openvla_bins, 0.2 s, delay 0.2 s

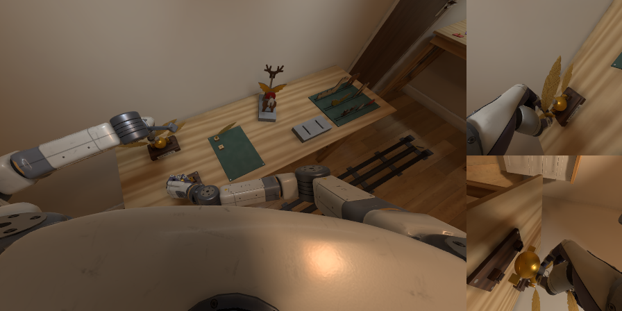R -222 93 646, -29 -48 83, -93 33 -13, 6, tips 16 32 124, 15 62 125, 7 45 63, -10 43 56, -22 42 51. L -322 -67 626, -22 50 84, 23 86 -45, 0, tips 16 -36 124, 16 -58 125, 7 -45 63, -10 -43 56, -22 -41 51. Base. Head 3 62. Camera 718, 0 -47 -88

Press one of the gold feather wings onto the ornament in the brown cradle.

128 131 133 146 117 127 0 128 128 128 128 128 128 128 128 128 128 128 128 128 128 128 128 128 128 128 128 128 0 128 128 128 128 128 128 128 128 128 128 128 128 128 128 128 128 128 128 128 128
